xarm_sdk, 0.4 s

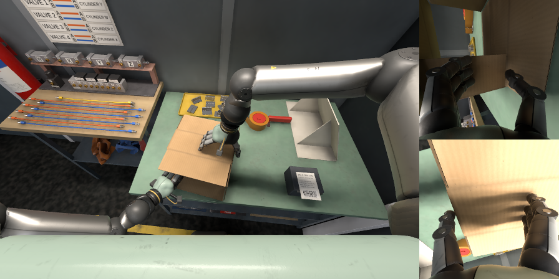R 469 -40 191, 5 14 -99, 25 96 15, 126, tips 0 -76 145, 23 74 146, 0 73 147, -23 73 147. L 424 125 68, 78 -50 -37, -32 19 -93, 59, tips 0 40 145, 23 -39 147, 0 -38 146, -23 -34 146. Base. Head 0 55. Camera 124 2 750, 57 0 -82, 0 -100 0
right.set_servo_cartesian([468.7, -39.8, 190.7, 171.5, 0.7, 165.5])
right.set_gripper_position(850)
right.move_thumb(0.0, -75.6, 145.1)
right.move_index(23.0, 73.7, 146.5)
right.move_middle(0.0, 73.5, 146.8)
right.move_ring(-23.0, 73.3, 147.0)
left.set_servo_cartesian([424.4, 125.0, 67.6, -111.9, -0.5, -122.7])
left.set_gripper_position(401)
left.move_thumb(0.0, 39.6, 145.4)
left.move_index(23.0, -38.9, 146.9)
left.move_middle(0.0, -37.5, 146.2)
left.move_ring(-23.0, -34.0, 145.6)
base.move(0.0, 0.0, 0.0)
head.move(0.0, 55.1)

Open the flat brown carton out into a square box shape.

right.set_servo_cartesian([466.6, -41.8, 183.3, 173.7, 0.5, 166.0])
right.move_thumb(0.0, -75.8, 145.0)
right.move_index(23.0, 70.3, 148.2)
right.move_middle(0.0, 71.0, 147.9)
right.move_ring(-23.0, 71.8, 147.2)
left.set_servo_cartesian([464.9, 104.4, 68.6, -112.4, -0.8, -107.0])
left.set_gripper_position(402)
left.move_thumb(0.0, 39.6, 145.5)
left.move_index(23.0, -37.3, 146.4)
left.move_middle(0.0, -37.2, 146.6)
left.move_ring(-23.0, -40.5, 147.5)
